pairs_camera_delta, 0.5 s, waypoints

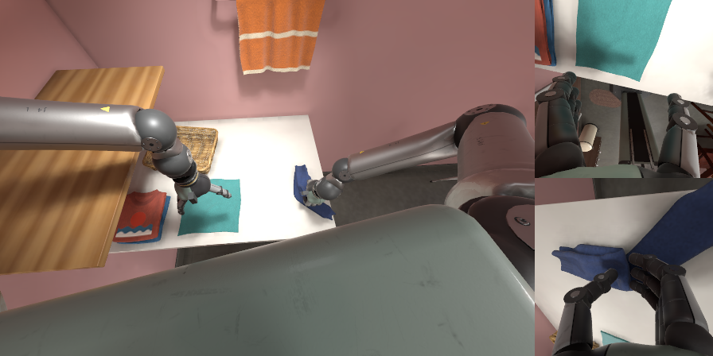R 184 70 828, -4 16 99, 12 98 -15, 18, tips 0 -18 145, 23 16 146, 0 18 146, -23 15 146. L -203 71 610, 0 48 88, 97 -21 11, 126, tips 0 76 145, 23 -74 147, 0 -74 147, -23 -74 147. Base. Camera 798, 0 -48 -88

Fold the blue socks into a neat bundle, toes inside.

R: position x=+1 y=+7 z=-8 grip=+8 thumb thumb_x=+0 thumb_y=-5 thumb_z=+1 index index_x=+0 index_y=+5 index_z=+0 middle middle_x=+0 middle_y=+4 middle_z=+0 ring ring_x=+0 ring_y=+6 ring_z=+1 | L: position x=+0 y=+0 z=+0 | base forward=+0 left=+0 turn_left=+0.0
